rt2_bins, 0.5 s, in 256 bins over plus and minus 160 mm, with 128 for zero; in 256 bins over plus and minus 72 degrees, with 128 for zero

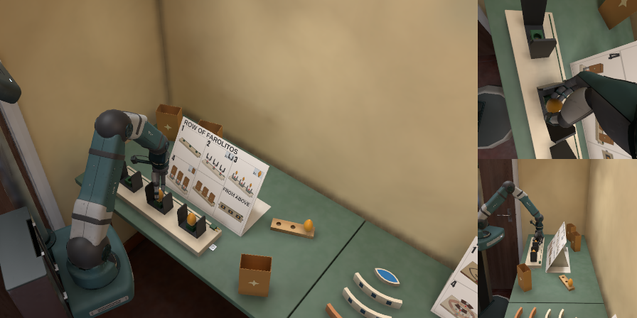R 363 313 92, -31 -51 -80, 42 68 -60, 34, tips 16 23 125, 24 71 126, 6 73 126. Base. Camera 42 -846 1451, 35 61 -70, 88 -48 2

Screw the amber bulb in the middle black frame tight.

0 129 127 128 128 128 26 210 129 138 125 128 125 127 128 121 125 128 128 128
